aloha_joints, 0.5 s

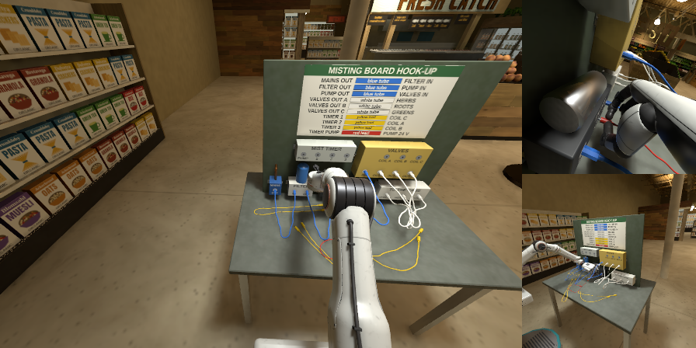R joints 6 53 75 -89 60 123, 822 -257 859, 35 -24 -90, -1 -97 26, 0, tips 25 53 155, 29 78 158, 9 65 89, -15 61 79, -31 60 72. Torso joints 502. Base. Camera 29 159 1584, 80 3 -59, 4 -100 0
[0.103, 0.922, 1.309, -1.554, 1.040, 2.139, 0.00, 0.025, 0.053, 0.155, 0.029, 0.078, 0.158, 0.009, 0.065, 0.089, -0.015, 0.061, 0.079, -0.031, 0.060, 0.072, 0.502, 0.000, 0.000, 0.000]

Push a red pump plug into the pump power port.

[0.094, 0.957, 1.246, -1.535, 1.078, 2.093, 0.00, 0.029, 0.076, 0.141, 0.030, 0.055, 0.143, 0.009, 0.065, 0.089, -0.015, 0.061, 0.079, -0.031, 0.060, 0.072, 0.502, 0.000, 0.000, 0.000]
